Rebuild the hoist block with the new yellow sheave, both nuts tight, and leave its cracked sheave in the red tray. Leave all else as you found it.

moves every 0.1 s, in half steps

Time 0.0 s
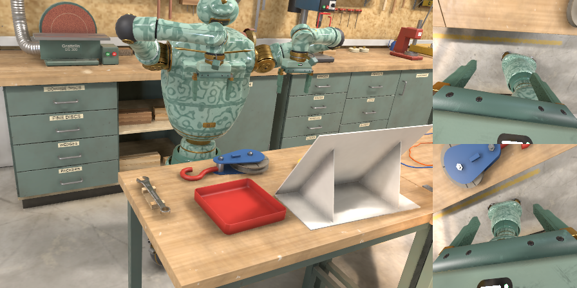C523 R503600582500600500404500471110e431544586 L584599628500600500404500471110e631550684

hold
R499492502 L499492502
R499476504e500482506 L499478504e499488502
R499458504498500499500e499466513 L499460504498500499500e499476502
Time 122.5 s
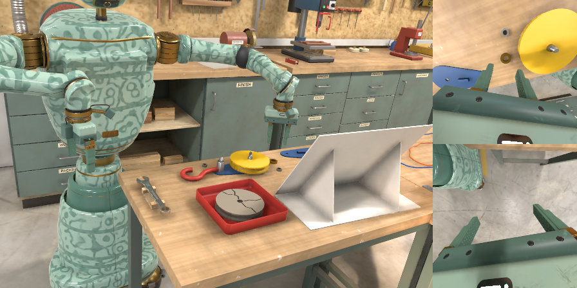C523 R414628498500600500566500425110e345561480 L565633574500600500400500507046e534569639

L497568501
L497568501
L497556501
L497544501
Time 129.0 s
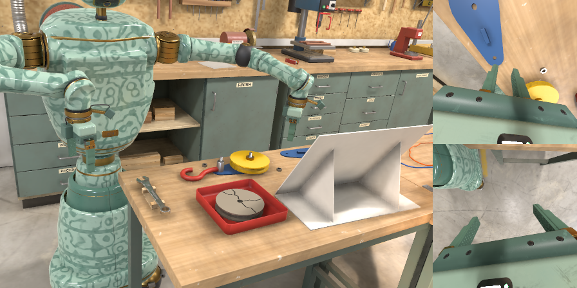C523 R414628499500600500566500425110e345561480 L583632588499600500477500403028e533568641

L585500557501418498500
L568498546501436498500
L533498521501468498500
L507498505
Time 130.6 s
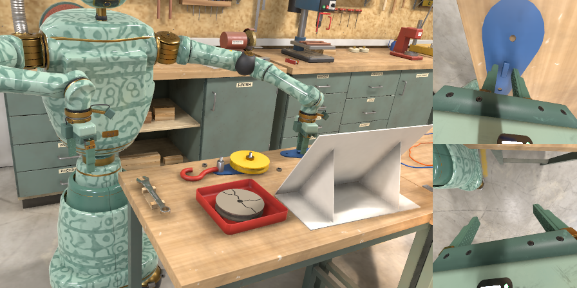C523 R414628499500600500566500425110e345561480 L595650597500600500521500402028e534574632

hold
hold
L499498502500498500500
hold
hold
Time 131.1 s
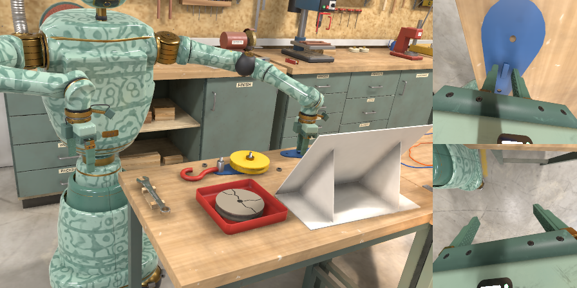C523 R414628498500600500566500425110e345561480 L595650597500600500522500402028e535575631

L498498499500500500472
hold
L499498502
hold
L499492502
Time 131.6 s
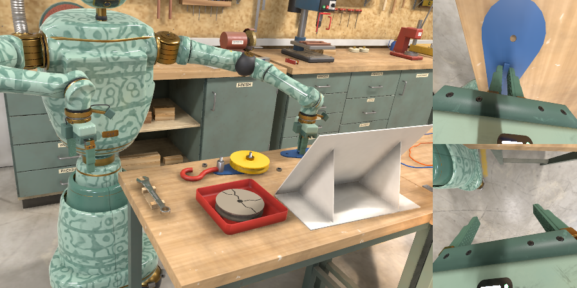C523 R414628498500600500566500425110e345561480 L595650596500600500522500402012e534575632

L494460500
L483420493498496499500
L457400483498492499500
L428402476500490500500
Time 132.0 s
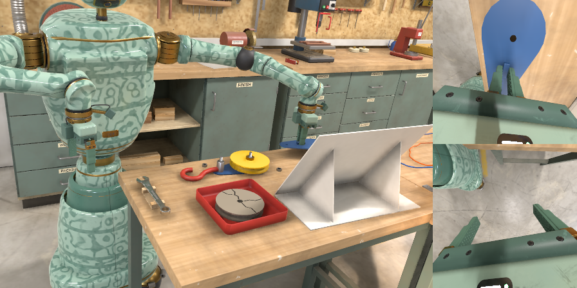C523 R414628499500600500566500425110e345561480 L591637595500600500525500403012e534569639

L402434466500488500500
L383468459500488500500
L373490457499490502500
L371494456499490502500
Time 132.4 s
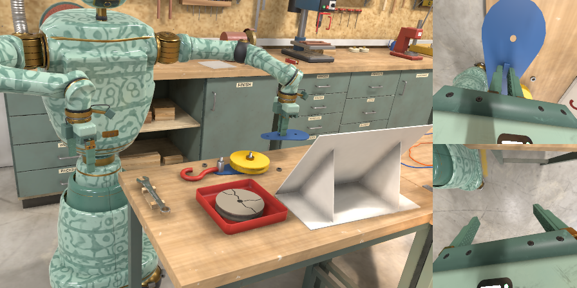C523 R414628498500600500566500425110e345561480 L568629588501600500533500405012e531566650

L371496456499490502500
L371496456499490502500
L372496459499490502500
L372496459499488502500e509500476
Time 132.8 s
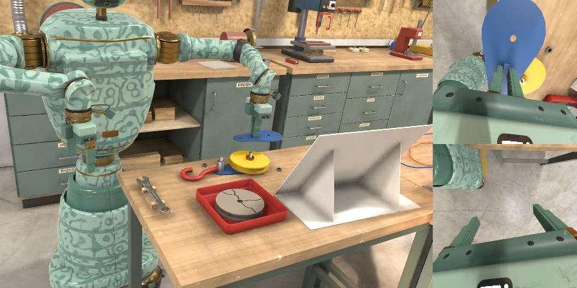C523 R414628498500600500566500425110e345561480 L542629579500600500540500408012e530566650

L371496456499488502500e514498465
L378494459498490499500e515496455
L422496474e510502468
L469496490e504502484
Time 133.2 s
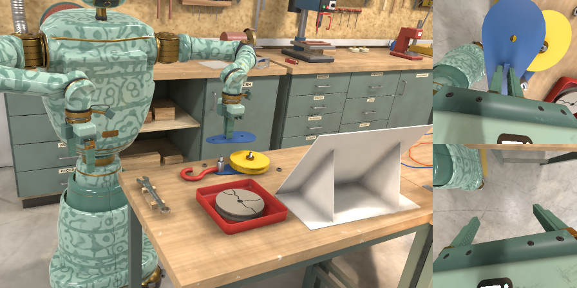C523 R414628498500600500566500425110e345561480 L520629571501600500546499411012e533566643

L494496500
hold
L500496496
L509500478
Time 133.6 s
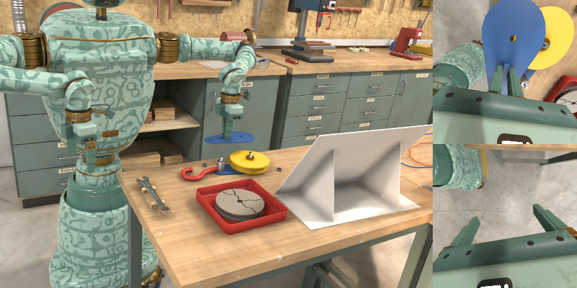C523 R414628498500600500566500425110e345561480 L519629571500600500546500411012e533566642

L520504459
L525506447
L525506445500498500500
L525506447
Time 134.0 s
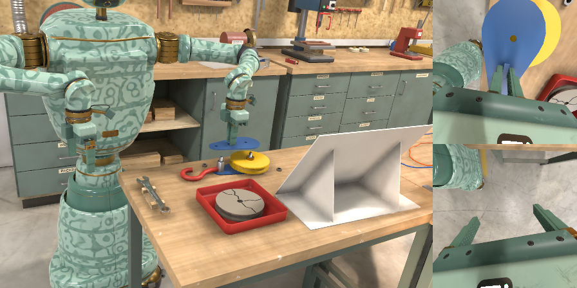C523 R414628498500600500566500425110e345561480 L523631562500600500546500411012e535567633

L523506451
L514508469
L506510490
L500516500
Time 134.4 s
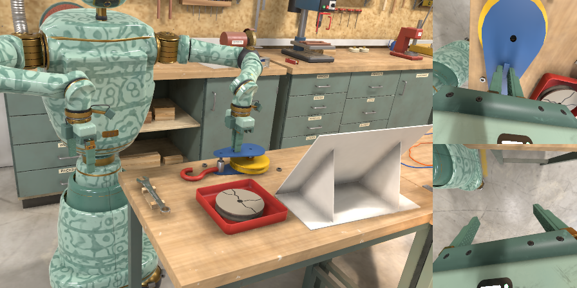C523 R414628498500600500566500425110e345561480 L527633554499600500547500412012e536569626

L499520502501500498500
L499512502
L499508502
hold
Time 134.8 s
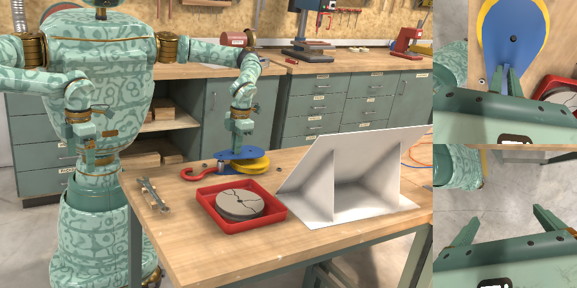C523 R414628499500600500566500425110e345561480 L527635554500600500547500412012e536570626

hold
L499504502
L499502502
L502502501
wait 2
L503502503
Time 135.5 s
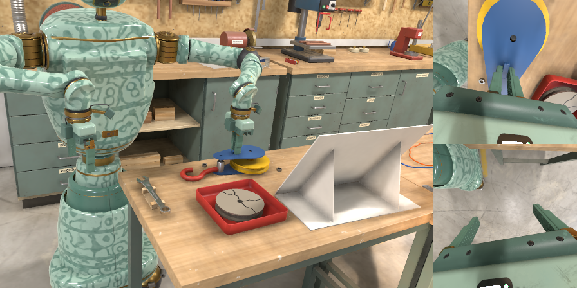C523 R414628499500600500566500425110e345561480 L527635554500600500547500412012e536570625

L500502504
hold
L497498503
L495494502
